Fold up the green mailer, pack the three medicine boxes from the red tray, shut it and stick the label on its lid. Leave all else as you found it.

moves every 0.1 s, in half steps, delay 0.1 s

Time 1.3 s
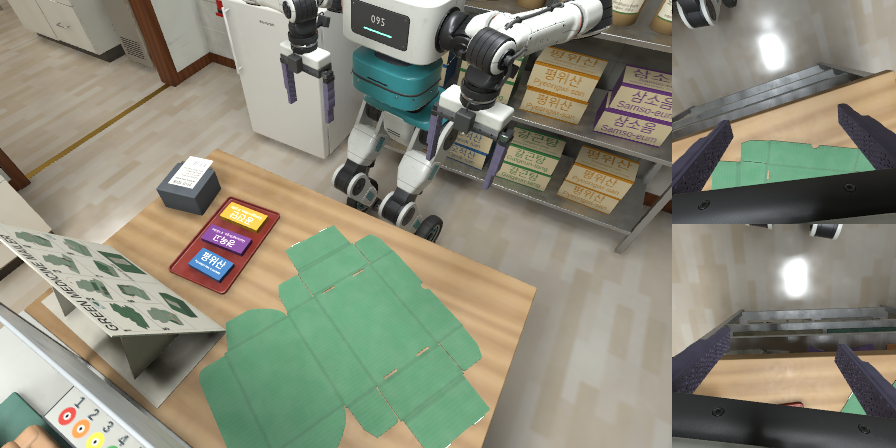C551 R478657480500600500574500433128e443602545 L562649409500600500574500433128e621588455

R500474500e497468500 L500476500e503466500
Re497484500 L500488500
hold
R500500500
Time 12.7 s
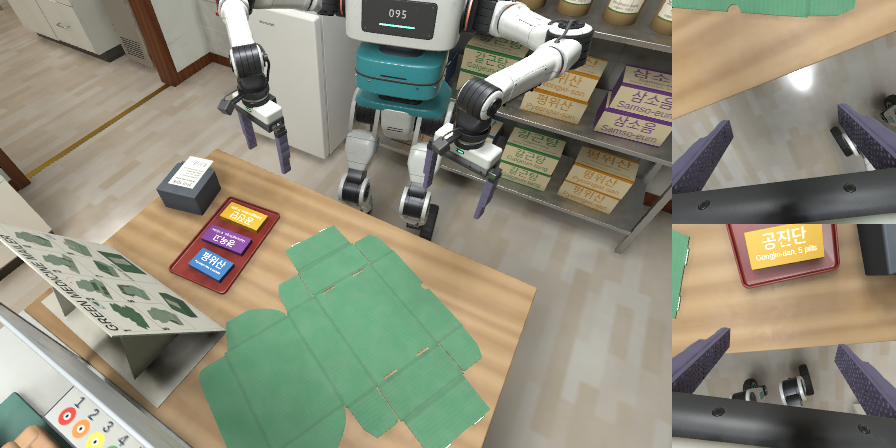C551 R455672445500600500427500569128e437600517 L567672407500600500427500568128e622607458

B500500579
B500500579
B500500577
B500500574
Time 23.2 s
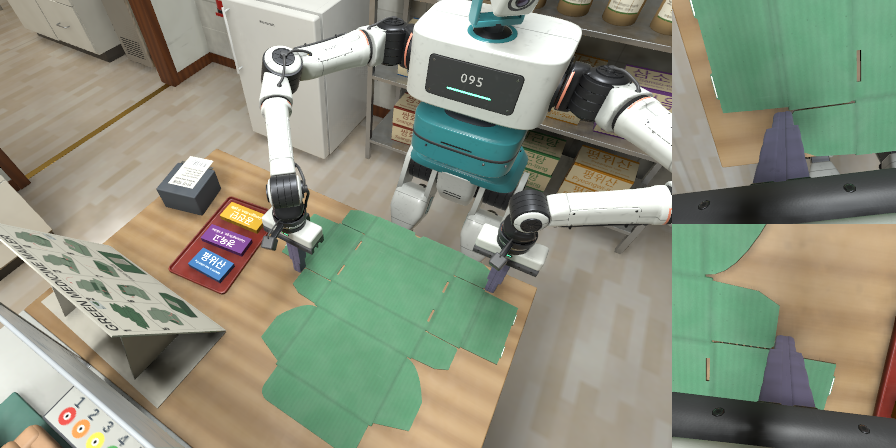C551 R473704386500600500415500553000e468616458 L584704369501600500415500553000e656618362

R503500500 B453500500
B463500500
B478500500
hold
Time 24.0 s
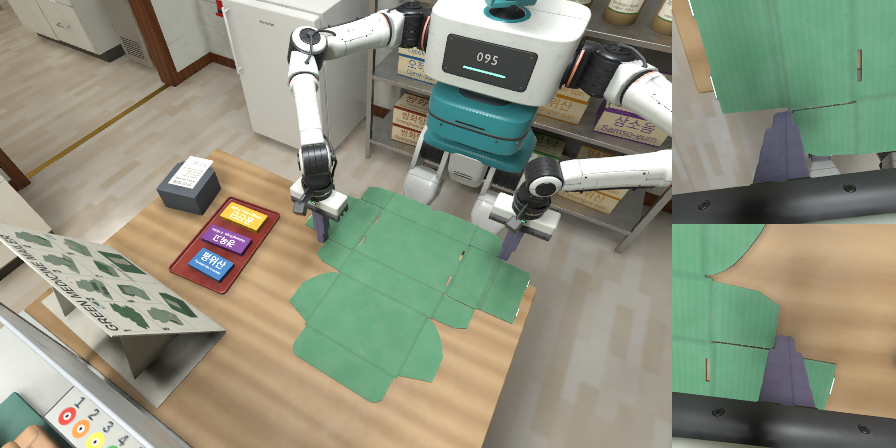C551 R485704405500600500415500553000e480616477 L596704389501600500415500553000e668618381

hold
R500500503 L502500504
R504500505 L504500508
R505500506 L504500508
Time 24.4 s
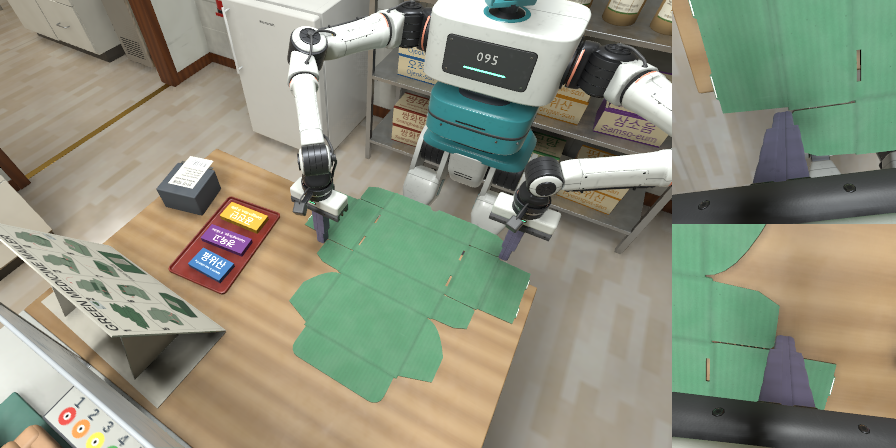C551 R485704405500600500415500553000e480616478 L597704389500600500415500553000e669618381

R504500505 L507500507
R492500501 L514500505
R482496497 L522498503501502498500
R483474496 L523502509504512498500
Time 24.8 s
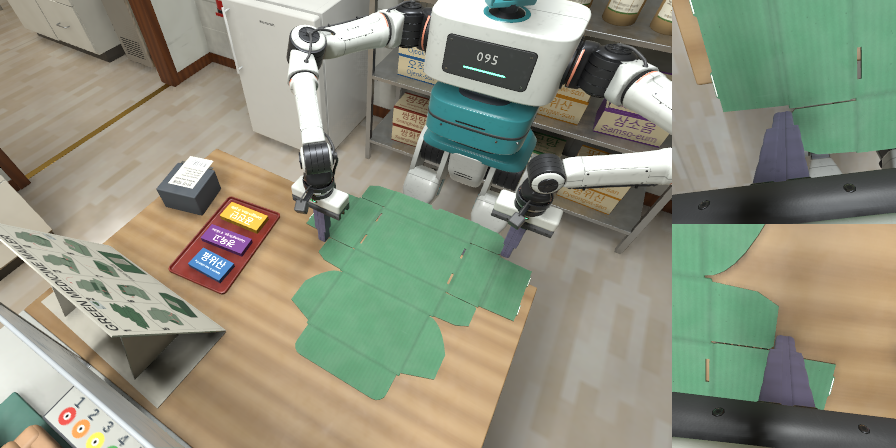C551 R485704406500600500415500553000e479616478 L599704391500600500415500553000e672618382

R493454495500496500510 L522506520507524497500
R512456494493484500509 L526510533511536498500
R531470490487468498520 L527514541515548496500
R546486486483452496500 L529516549518558495500
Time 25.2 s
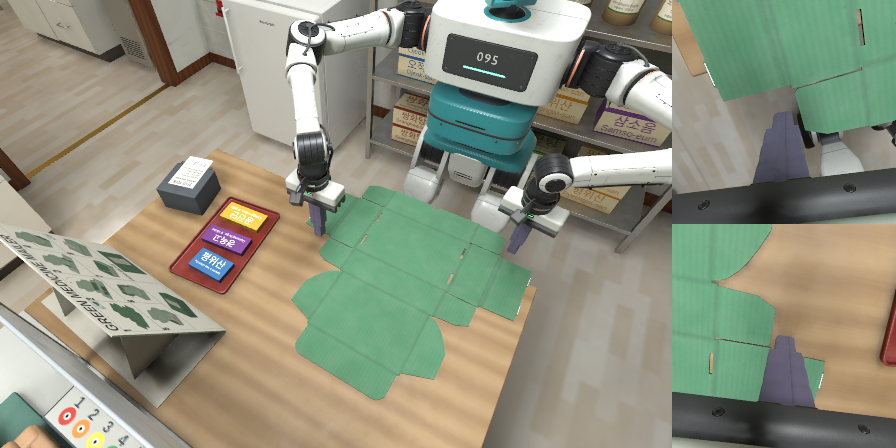C551 R486696405501600496411503545010e478612481 L605706396503600506429498570000e675620383

R559496482479440495523 L527518553517562497500
R567504481477436494500 L509516546507558497500e480502491
R569504482476434493514 L488512535497550500500e457498485
R569504482476434493500 L472508527490538503500e450500484
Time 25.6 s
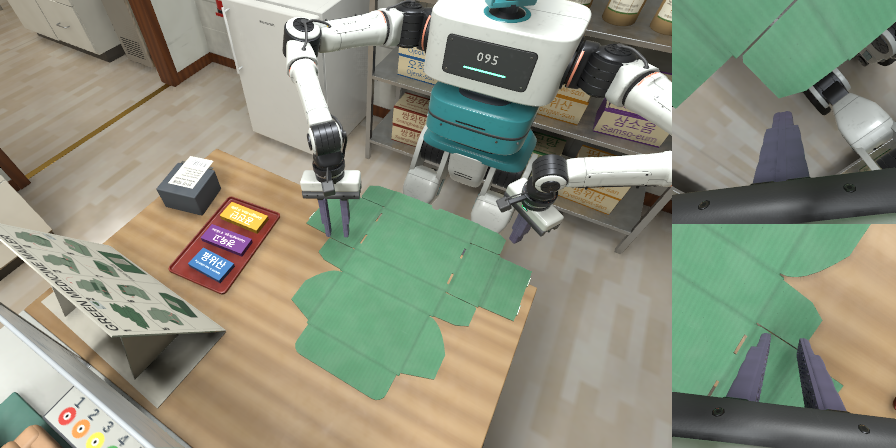C551 R499695401510598482400510500044e476615485 L608709407510599511467493594000e670621381

R569500482476434493513e494520508 L467506523488532506500e450502487
R572502484476434493500e496524502 L463504521485532507500e446500489
R569502485476434493510e500526497 L461506521485530507500e442502489
R565504487477438494500 L462506522488530506500e442504491
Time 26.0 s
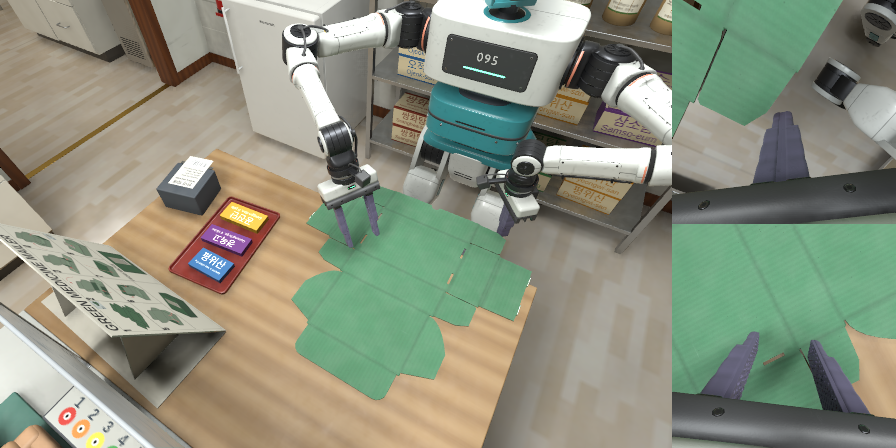C551 R515695397526593473415509449070e475620485 L601711412507600499493502600000e657622378

R560502488479444495508 L462506520487530508500e443502494
R547502492482456495500 L463506521485530507500
R535506495486466495500 L462506522485532507500
R521520498492478497500 L461504521487532508500
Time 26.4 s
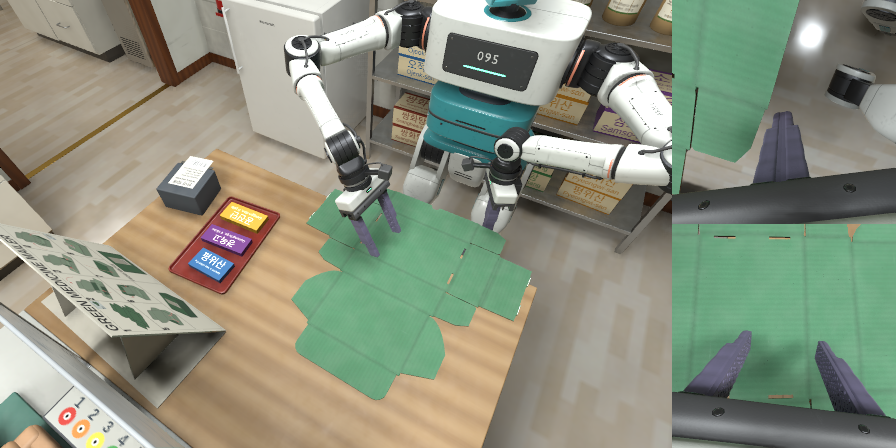C551 R526696394540587472441502419078e476625483 L592712417500599487516513598000e643622378

R511532498 L461504521488530506500
R503532500500498500500 L462504522487530505500
R498524499 L461504521485530507500
R500514500 L463504518487528508500
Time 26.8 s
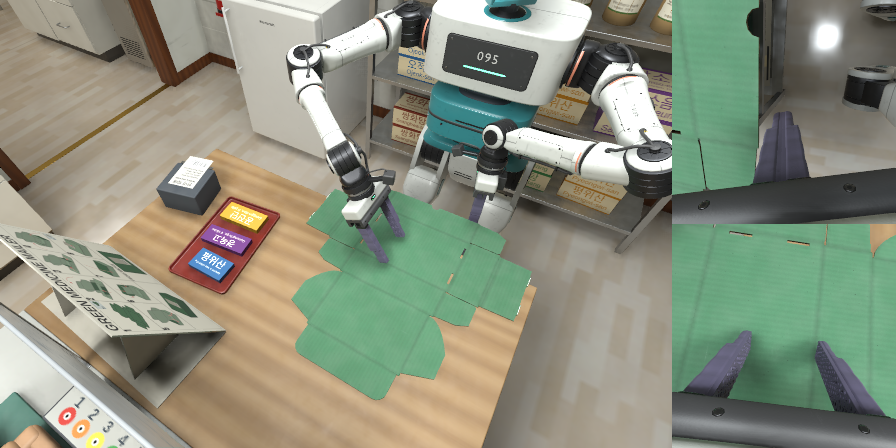C551 R529701394543587474447501415078e477629482 L585713421493597479536522591000e633624379

L465506512489524505500
L472504495493516503500
L480500483e501490498
L490498486e503488500
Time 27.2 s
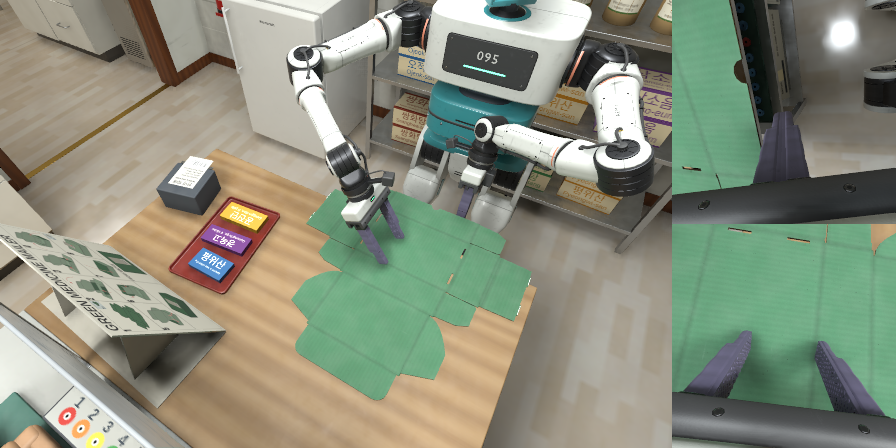C551 R529702394543586473447500415078e477629482 L577714423484595473550532580000e625624381

hold
hold
hold
hold
hold
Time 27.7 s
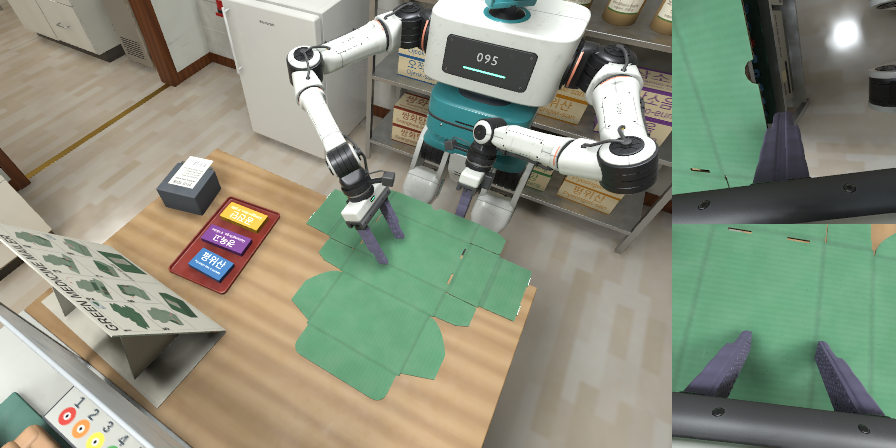C551 R529702394543586473447500415078e477630482 L576713422484595473550531581000e625623381

L500502497
hold
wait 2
L500488500
L500474500499500502500
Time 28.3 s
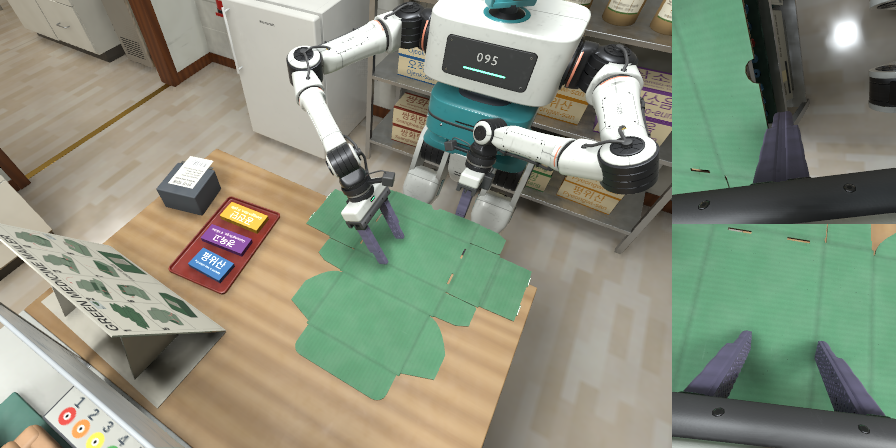C551 R529702394543586473447500415078e477630482 L576713422484595473550531581000e625623381

L500464497498500503500
L498458496496500502500
L496456492
L492456490
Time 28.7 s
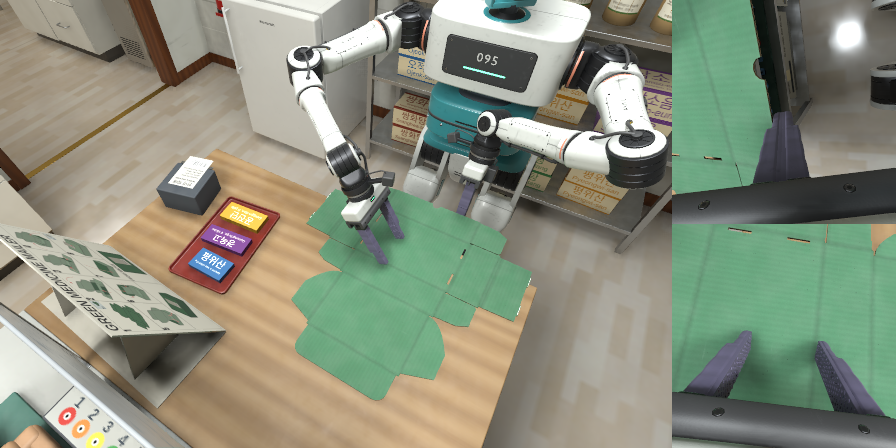C551 R529702394543586473447500415078e477630482 L576705421483594471550533580000e627617381

R500512503 L487458484499500502500
L483460479
L477460470
L471462461
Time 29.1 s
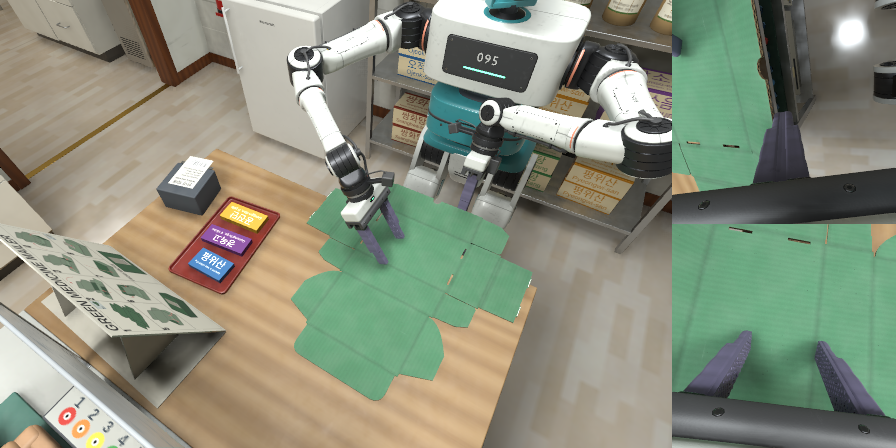C551 R529702394543586474447501415078e477630482 L574696418483594471550533580000e630611381

L466474451502500501500e523478499
L463488445504500498500
L464504443508500496500
L465514446513500495500
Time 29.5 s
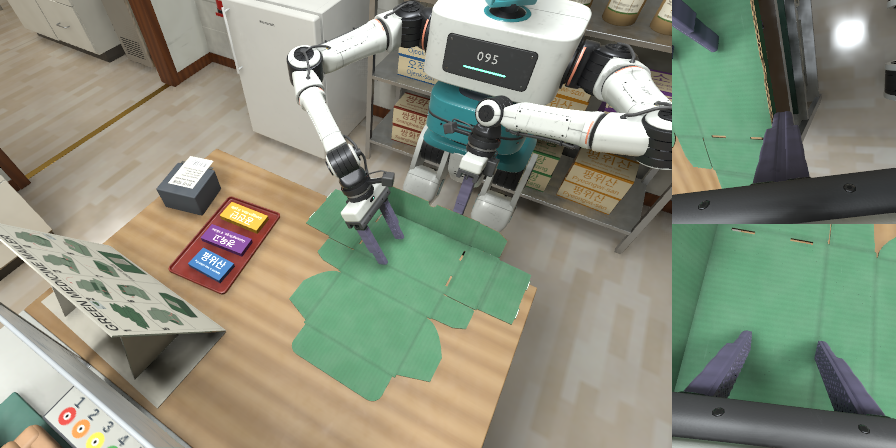C551 R528702394543586473447500415078e477629482 L568692408485595474551530581000e635609380

L472520456513500495500
L480524469509500494500
L491518481
L497512493501498498500
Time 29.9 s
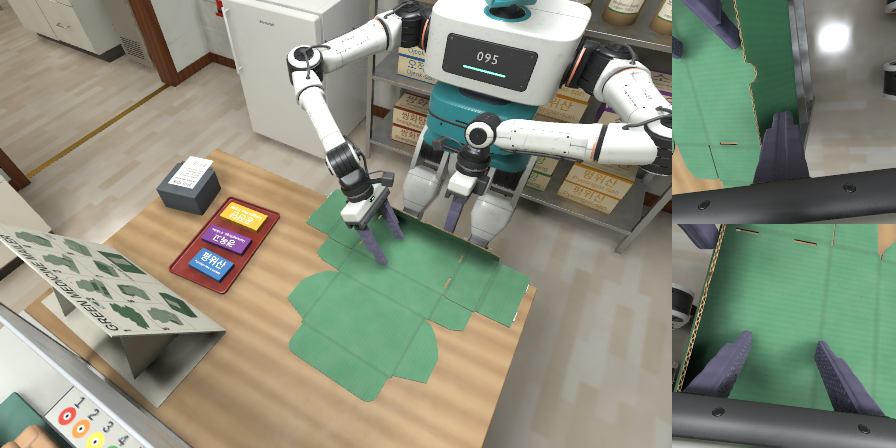C551 R528702394543586473447500415078e477629482 L562695400489598482552521583000e635612380

hold
L503506500500500500500
L510500507496500502500
L519494518492500504500
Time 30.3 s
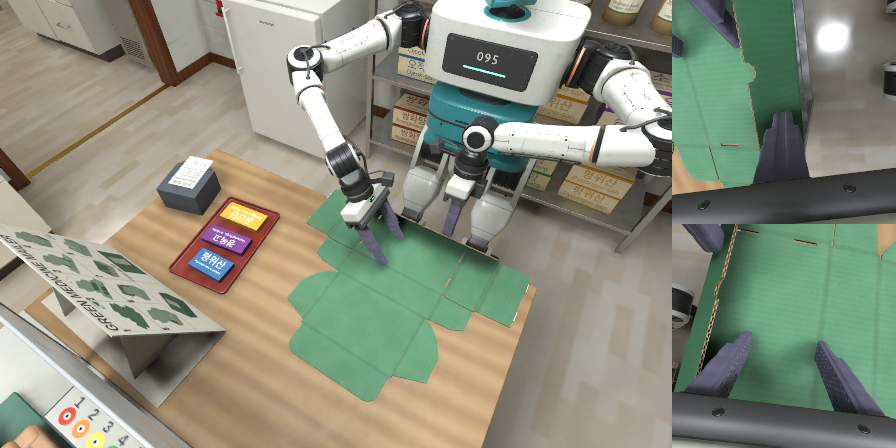C551 R528702394543586473447500415078e477629482 L562695401488598481552522583000e635611379

L533490530493500503500
L545488541497498500510
L558494550511500495507
L571504552527500490536e551504497
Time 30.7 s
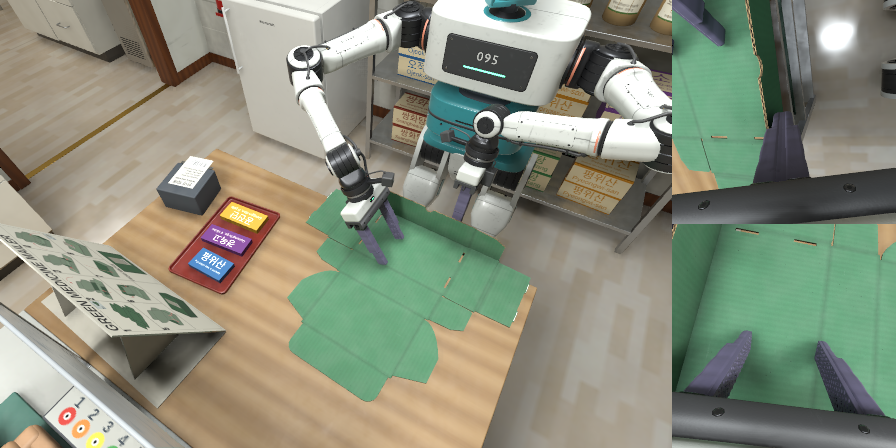C551 R528702394543586473447500415078e477629482 L570692409486597479551525582000e640610379

L575518543532502496500e586518496
L571526530531502507540
L568532521531502515540
L561532514527502517540
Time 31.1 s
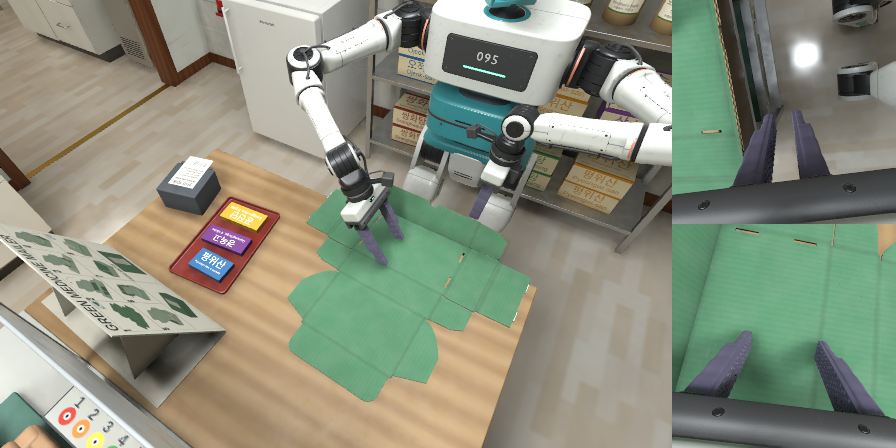C551 R528702394543586473447500415078e477629482 L587696417485599501552507585042e665616380

L545524509521502515538
L530516506512500511500
L513508502507500505500
hold
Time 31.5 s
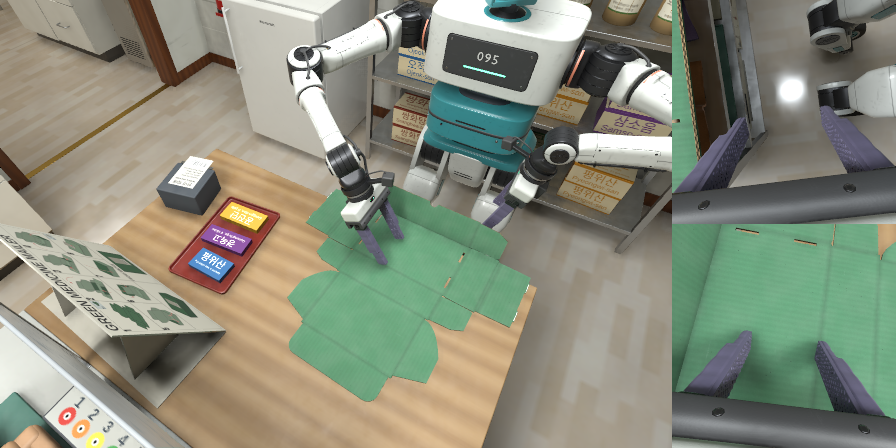C551 R528702394543586473447500415078e477629482 L596701419475596515553501585088e683621386

hold
L500500500
L501500498
L500500486
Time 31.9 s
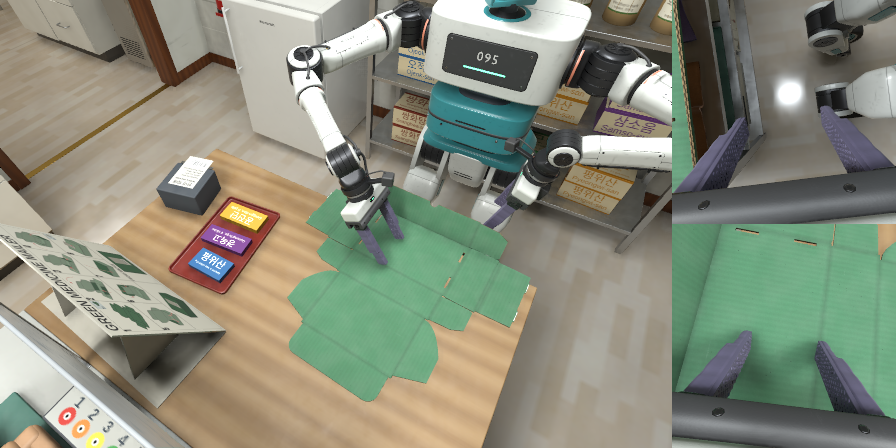C551 R528702394543586473447500415078e477629482 L596701418475596515553500585088e683621386

L497500469500502500500
L497500449500504500500
L497500432500504500500
L488502426
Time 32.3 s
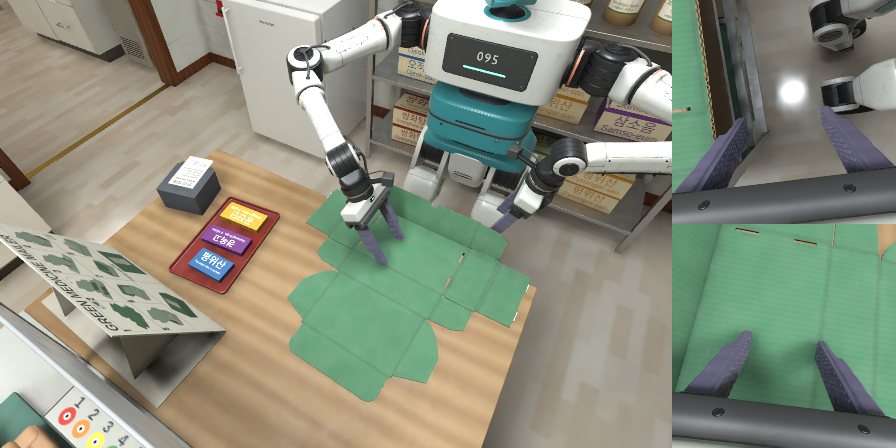C551 R528702394543586473447500415078e477629482 L595701408476596516555500584088e685621387

L477502428500502500500e478492490
L460500442
L441500459
L431502483
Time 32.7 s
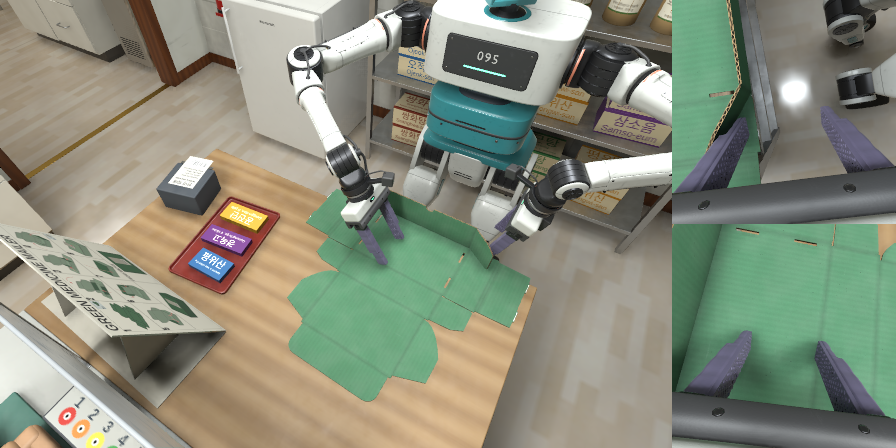C551 R528702394543586473447500415078e477629482 L588701396476596517556499583088e680620385

L426500504497500500464
L427500520
L433500529499500502460
L451500529499500502460e445494491
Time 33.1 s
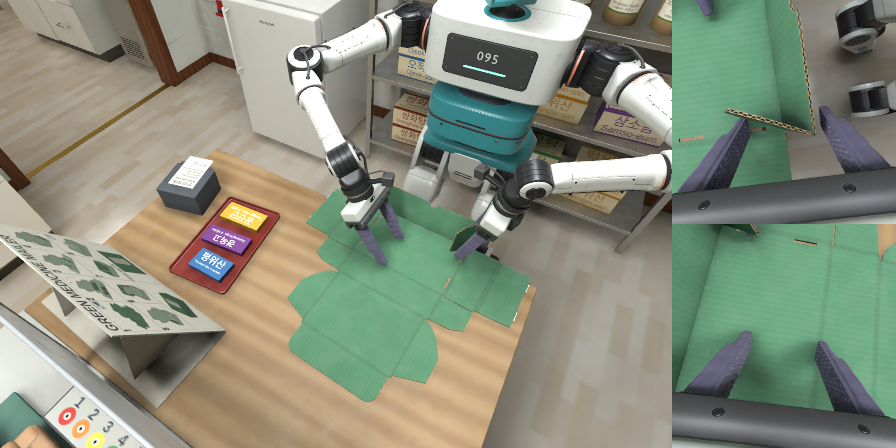C551 R528702394543586473447500415078e477629482 L571701399477596516556500583064e660621379

L467500523500500503460
L485502511500500500460
L496502502500500500490
L502500504503502500514
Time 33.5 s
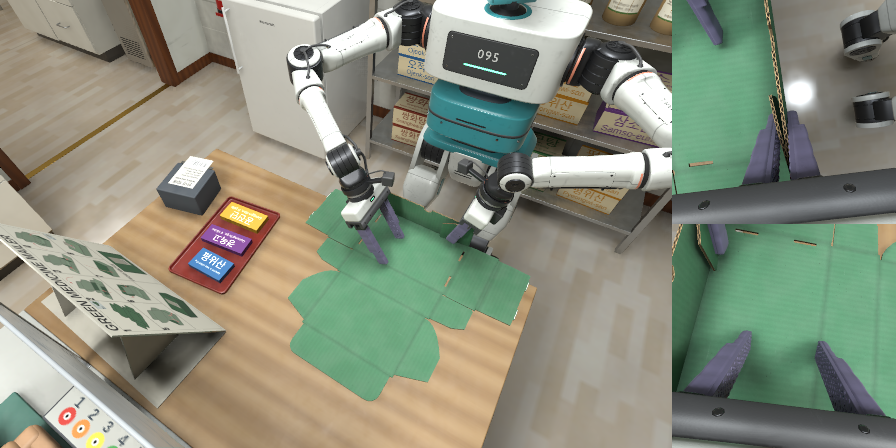C551 R529702394543586473447500415078e477629482 L566701402476596515555501583010e655620378

hold
hold
hold
hold
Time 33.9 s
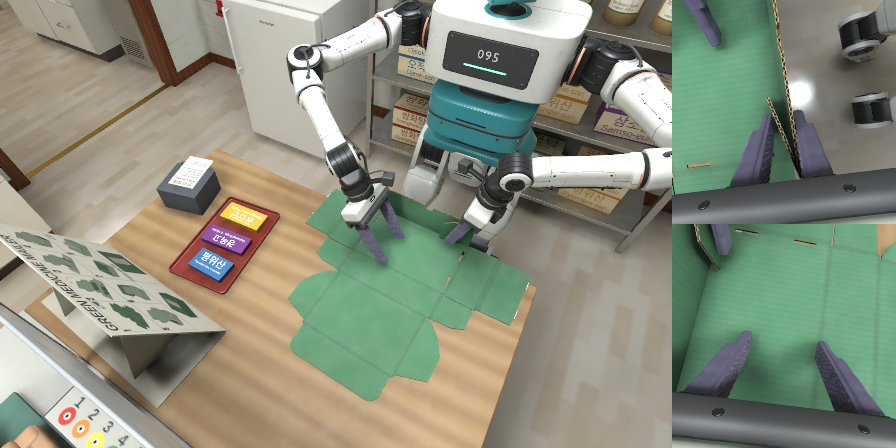C551 R529702394543586473447500415078e477629482 L567701402476596516556500583024e655620378

L500502497500500500540
L497502493500500500540
L496500492500500500540
L491500489500500500540
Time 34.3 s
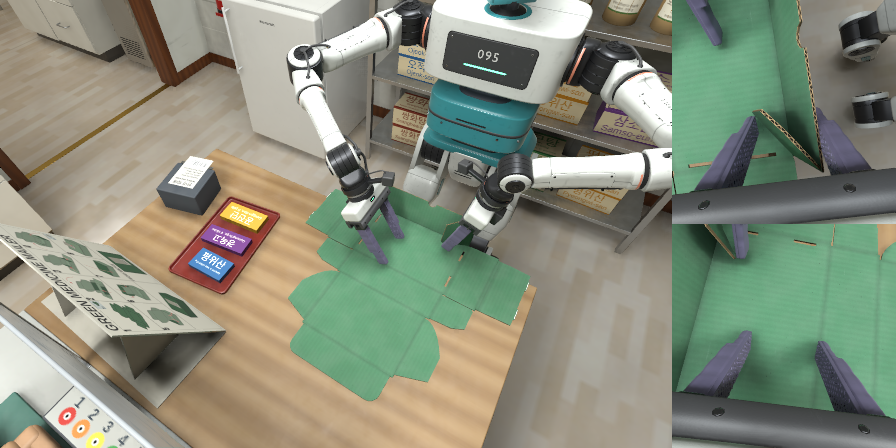C551 R529702394543586473447500415078e477629482 L566701401476596516556500583085e655620378

L489500485500500500540
L490502483500500500524
R499508502 L490502483
R495498504 L490506486
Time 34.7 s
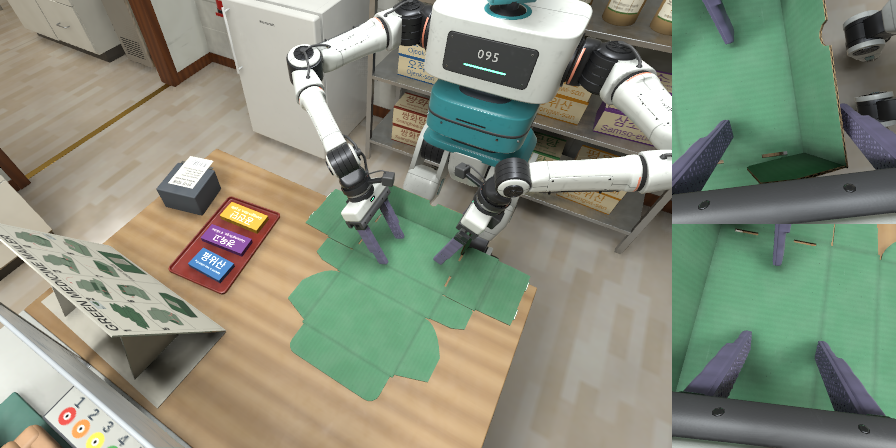C551 R529702394543586473447500415078e477629482 L564701398476596516556500583128e653620378

R490482508 L492510490
R481452513 L496514492
R475428519 L498516496
R475420532
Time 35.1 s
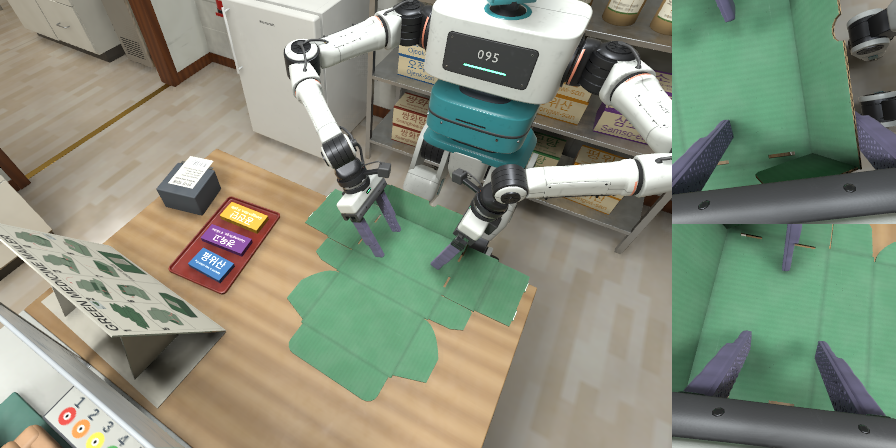C551 R525692397543586473447500415078e475624486 L563703396475596515556501583128e652621378

R481426548503500502505
R499450575508500506500
R517474597510500507500 L501510498
R528490607511502508500
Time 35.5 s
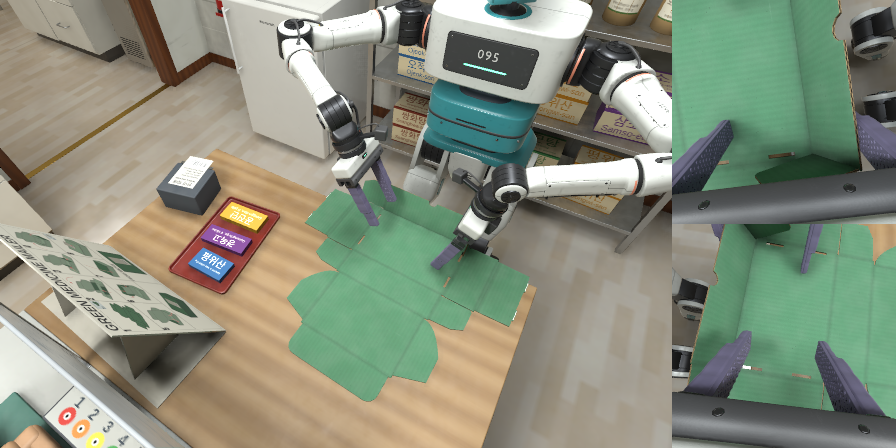C551 R525680413539589476446501416083e470617499 L563703396475596514556502583128e652621378

R532498611513502509505
R534500612513502509500
R534502612513500506500e495484553
R532508608513500506500 Le496504499
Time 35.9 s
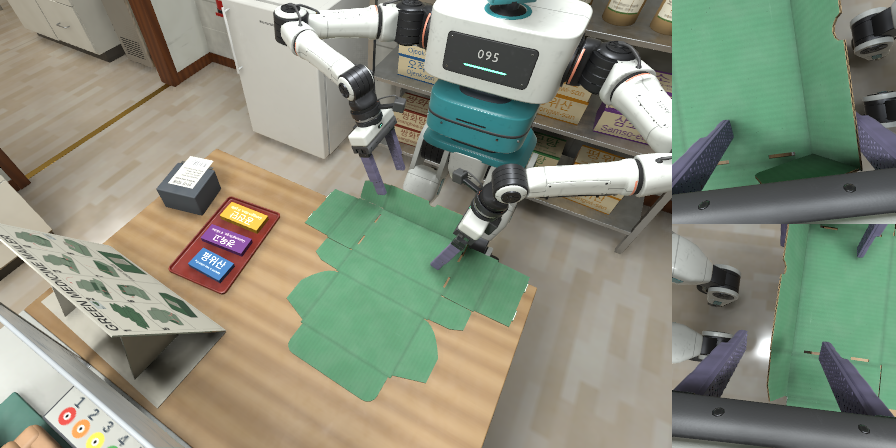C551 R532680438532593483445504417088e468614511 L562703396475596514556502583128e652622378

R530516597511502508500
R521538568507500507500
R511562537501500506500 L502510501
R504572515498500503500
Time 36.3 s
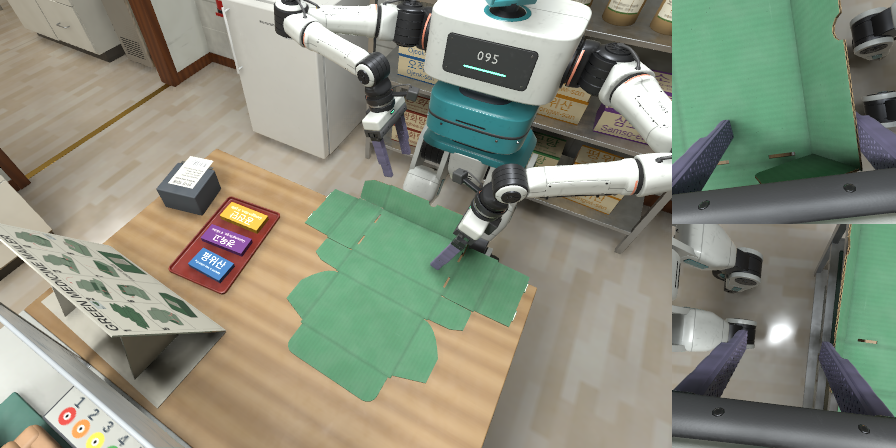C551 R537688453527595486443504418088e468615517 L562703396475596514556502583128e652621378

R502570504496498502500
R500554500496500502500
R498534499498500503500
R500516500499500502500
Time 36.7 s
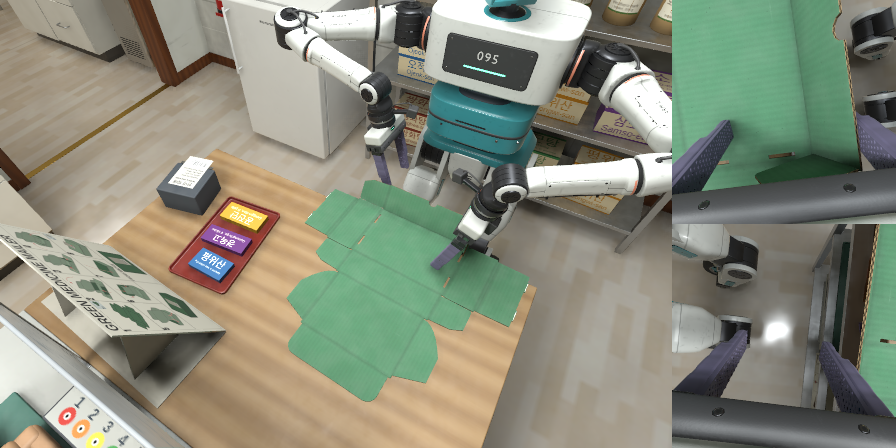C551 R537700454525596484444501417088e467621516 L562703396475596514556502583128e652621378

R501506498
hold
R498500499
R497500498
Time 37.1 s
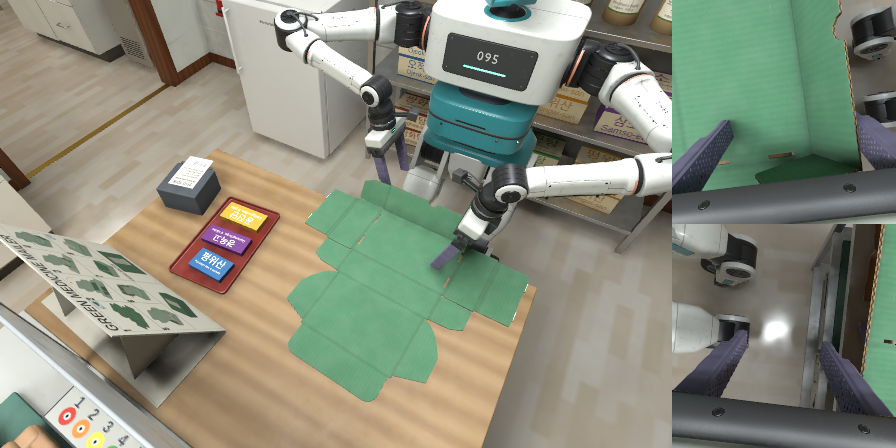C551 R537701454525596484444500417088e467621516 L562703396475596514556502583128e652621378

R487500494
R475500487
R457500477
R446500469
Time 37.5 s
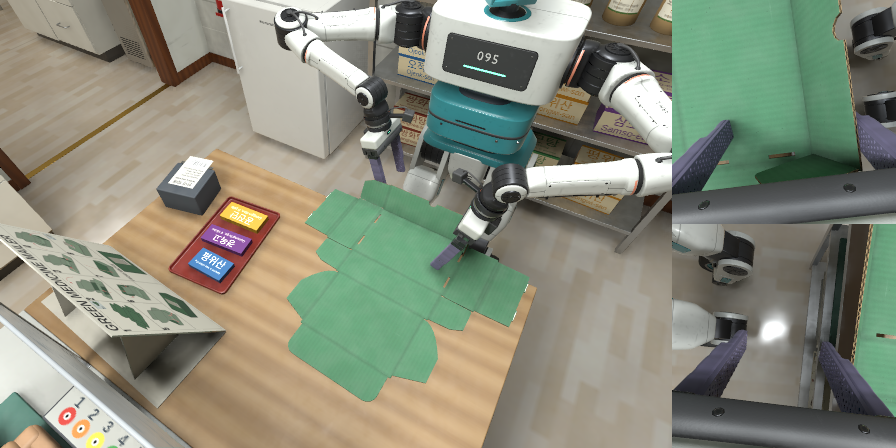C551 R532701451525595484444500417088e467621518 L562703396475596514556503583128e652621378

R447502458
R456502447e502492477
R476500437
R499498431
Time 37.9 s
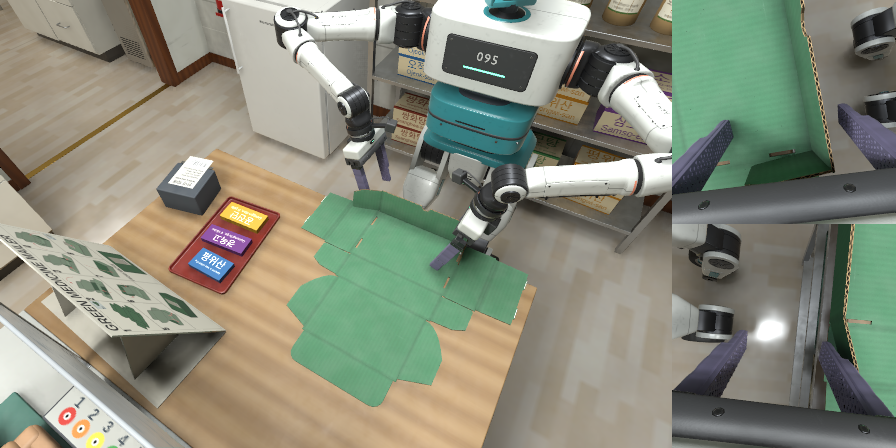C551 R522701440525595484444501417088e468620514 L562703396474596514556503583128e652622378

R521500434
R537502440499500502460
R549500447
R551500455497500500460
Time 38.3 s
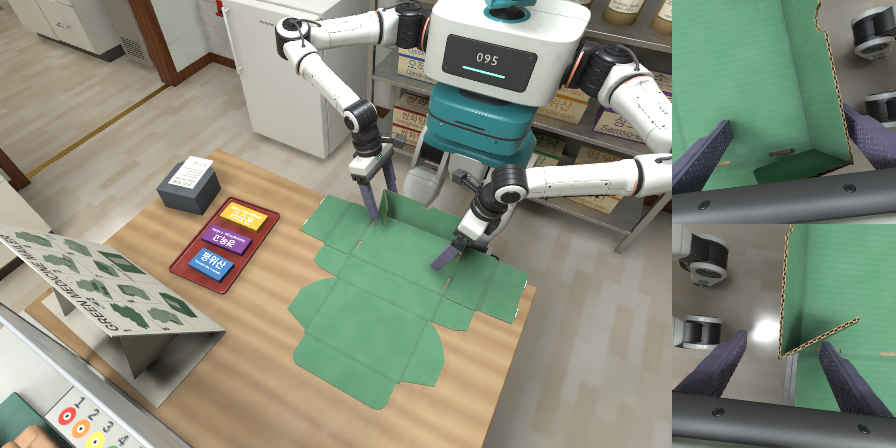C551 R530701427524596484444501417088e471620497 L562703395474596514556503583128e652622378

R541500470
R531500483
R517500493
hold
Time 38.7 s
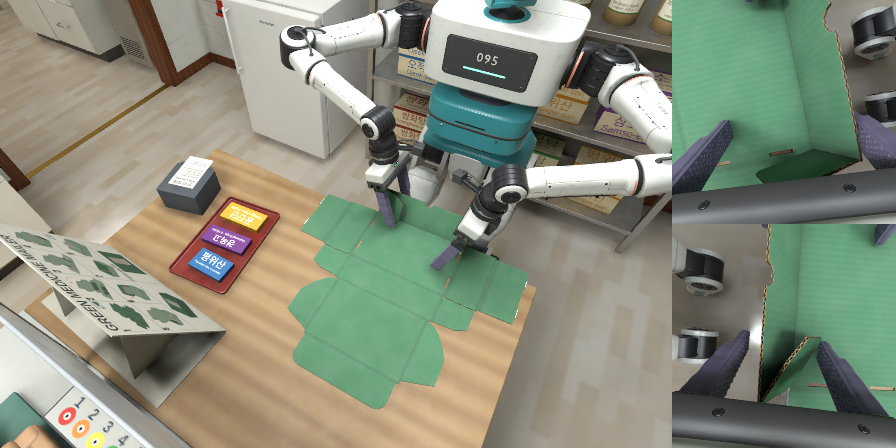C551 R536701422524596483444500417061e473621490 L562703396474596514556503583128e652622378

L503510502505500496500
R498500499500500500490
R498500499501500498490
R498500499501500498490
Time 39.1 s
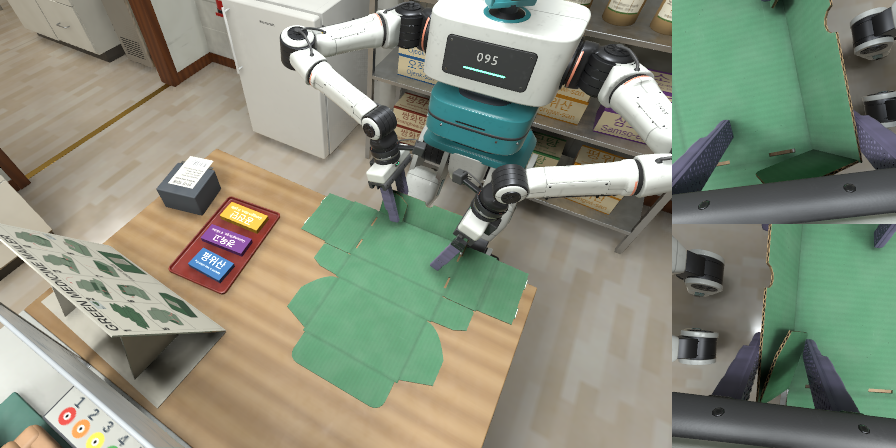C551 R537700422525595483444500417045e473621490 L562703396474596514556502583128e652622378

R498502499500500500490
R498504499502500501490
R500502500502500501490
R500500500500500500486
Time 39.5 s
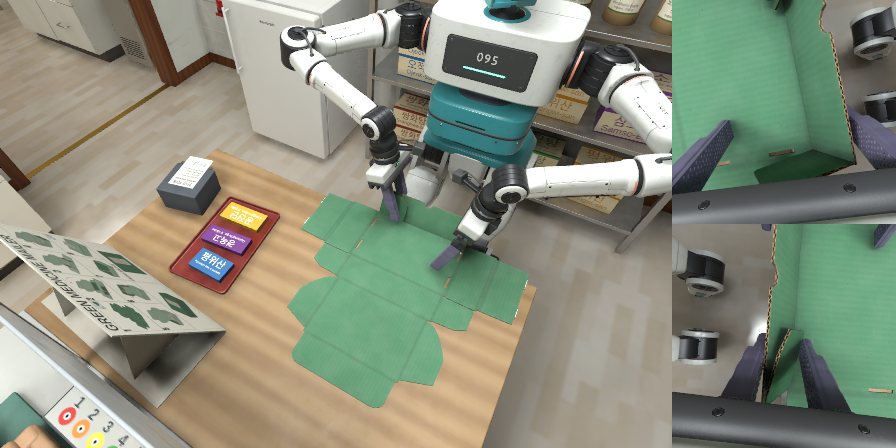C551 R536700422524596483444500417029e473621490 L562703396474596514556502583128e652622378

hold
R500502503501498498540 L503510502
R498500499501498498540
R495496494503500500540e501490496
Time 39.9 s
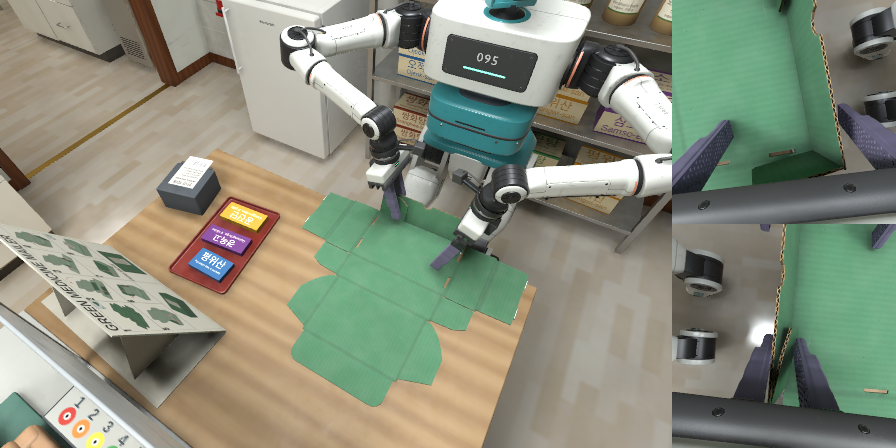C551 R536700422524595483444500417025e473621490 L562703396475596514556502583128e652622378

R491492489502500501540
R491490484500500500540
R491492484501500498540
R490490483500500500540
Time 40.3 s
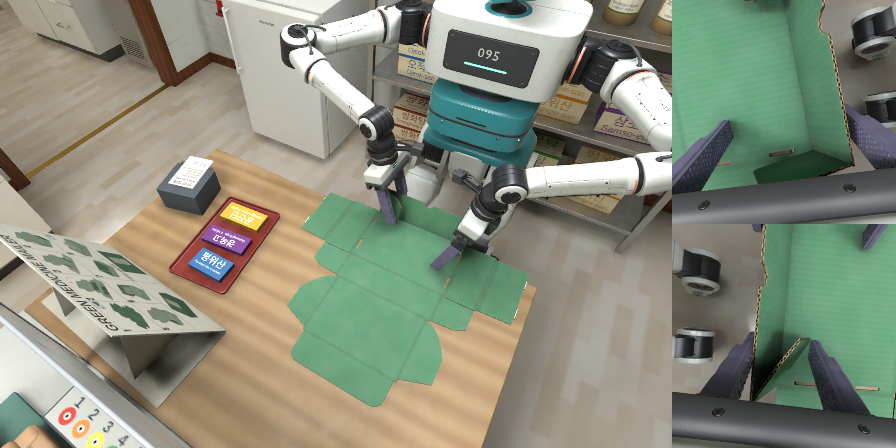C551 R534698419524596484444500417066e474619489 L562703396475596514556502583128e652620378

R490490486500500500540
R492490490500500500540
R495482494500500500540
R498468496500500500529
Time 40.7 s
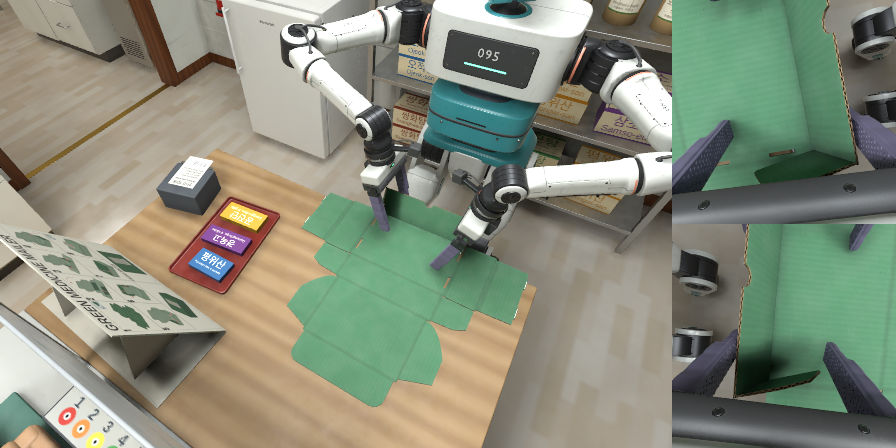C551 R533695417524596484444500417118e474618488 L562703396475596514556502583128e652620378

R498444499
R497428500501504498494
R485440494504520501500
R469464488509540501486
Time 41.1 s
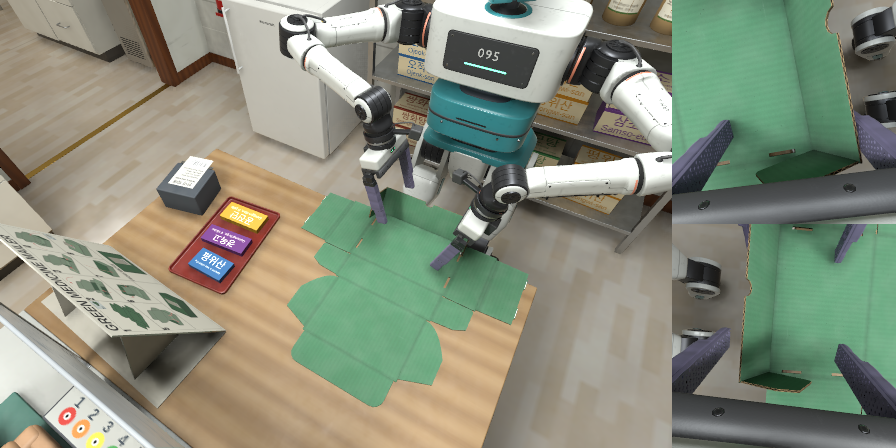C551 R531682416523596483438501421122e474612490 L562703396475596514556502583128e652620378

R457484485513556499500e505476503
R450496484514566500492
R447500482516568501500
R445500484516570501491
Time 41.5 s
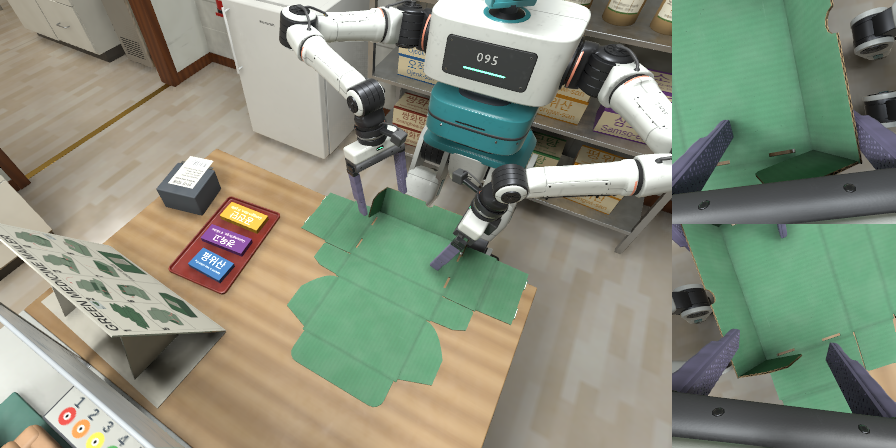C551 R522680413516597484412507453106e474609490 L562703396474596514556503583128e652622378

R445502484516570501500
R445502484513570502491
R447502485513570502500
R449500486513566502492
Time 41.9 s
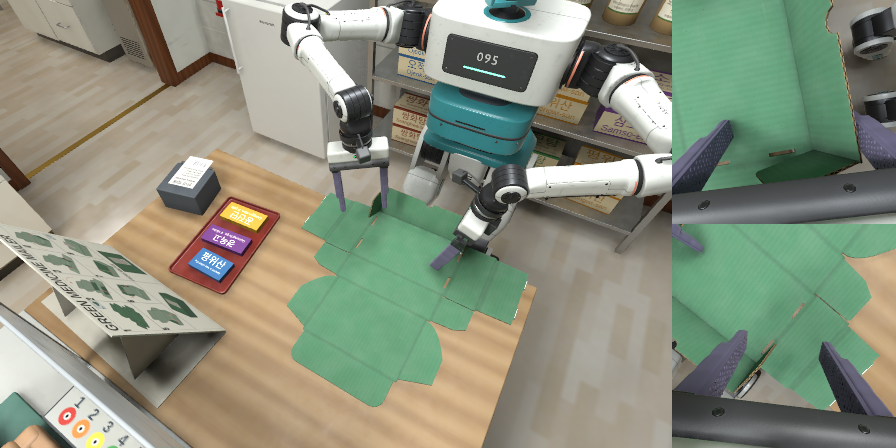C551 R510680410508599489401509507088e476606487 L562703396475596514556502583128e652622378

R456502486513558502500
R461506485512548501500e513492478
R467520481509536501500
R470532477504524501500
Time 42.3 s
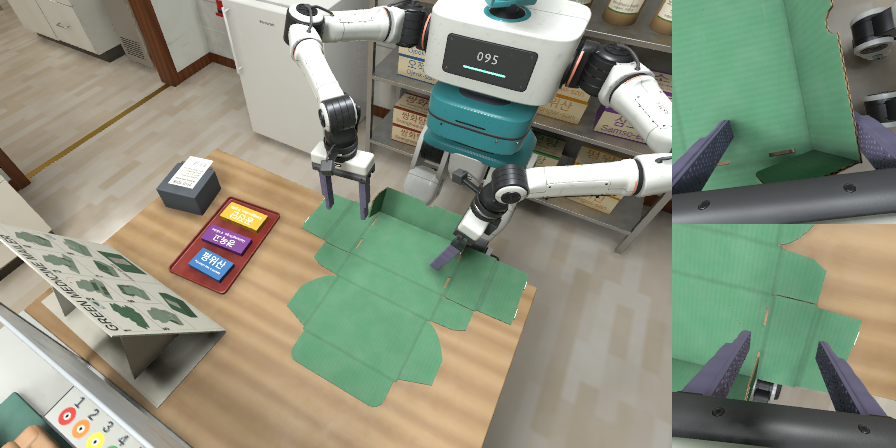C551 R499682407504600497414505550080e479605481 L562703396475596514556502583128e652621378

R477536477502512501500
R483530479500506503500
R485526482
R487526484500500500500
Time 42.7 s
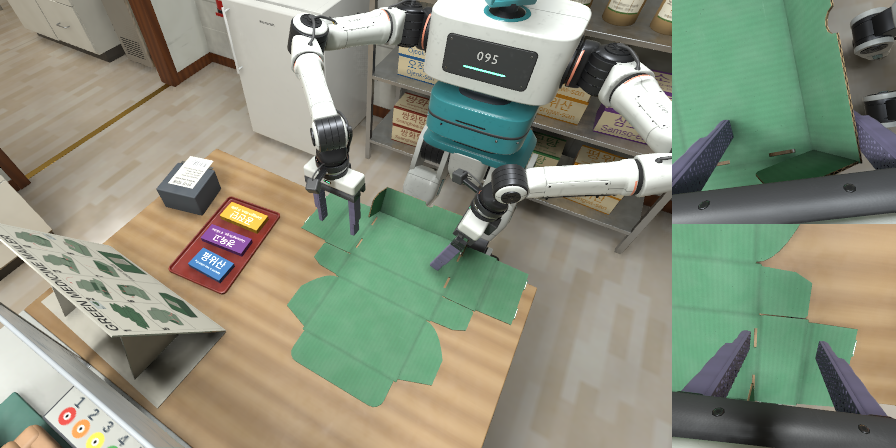C551 R495688402503600498417504556080e481609477 L562703396474596514556502583128e652621378

R489524485
R491524484
R491524484
R490526486
